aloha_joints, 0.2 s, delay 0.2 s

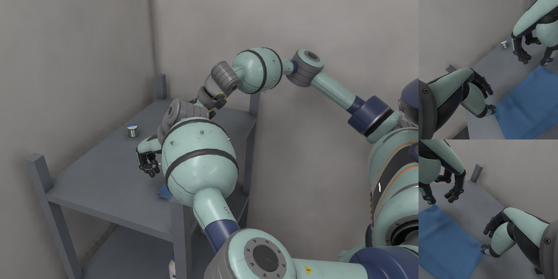R joints 117 21 -97 85 84 -72 55, 621 -19 440, 0 2 -100, 98 21 0, 24, tips 15 27 124, 24 67 126, 6 67 125, -10 40 66. L joints 113 38 -91 93 -97 75 -132, 617 134 441, -1 -3 -100, -98 18 0, 25, tips 15 -27 125, 24 -67 125, 6 -67 125, -10 -40 66. Torso joints 483. Camera 284 659 911, 31 -79 -52, -93 -37 0
[1.977, 0.657, -1.591, 1.620, -1.694, 1.307, -2.301, 0.26, 0.015, -0.027, 0.125, 0.024, -0.067, 0.125, 0.006, -0.067, 0.125, -0.010, -0.040, 0.066, 2.037, 0.374, -1.686, 1.489, 1.474, -1.252, 0.965, 0.25, 0.015, 0.027, 0.124, 0.024, 0.067, 0.126, 0.006, 0.067, 0.125, -0.010, 0.040, 0.066, 0.483]

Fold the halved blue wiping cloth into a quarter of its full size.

[2.009, 0.673, -1.583, 1.614, -1.690, 1.341, -2.298, 0.42, 0.015, -0.018, 0.125, 0.024, -0.075, 0.125, 0.006, -0.076, 0.125, -0.010, -0.040, 0.065, 2.023, 0.378, -1.664, 1.492, 1.492, -1.230, 0.888, 0.37, 0.015, 0.021, 0.124, 0.024, 0.071, 0.125, 0.006, 0.071, 0.125, -0.010, 0.040, 0.066, 0.483]
